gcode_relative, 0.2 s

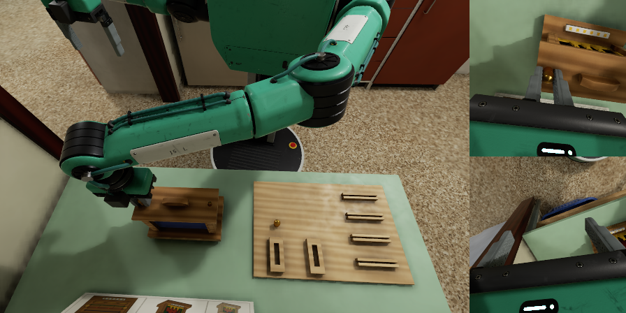R 345 -388 336, 0 0 -100, 0 100 0, 110. L 641 -187 164, 0 0 -100, -21 98 0, 17. Base. Camera 768 82 656, -51 -15 -85, -25 97 -2

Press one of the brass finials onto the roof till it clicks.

T2 G91 G1 X-0.1 Y0.0 Z3.3 A0.0 B0.0 C0.0 S0.4
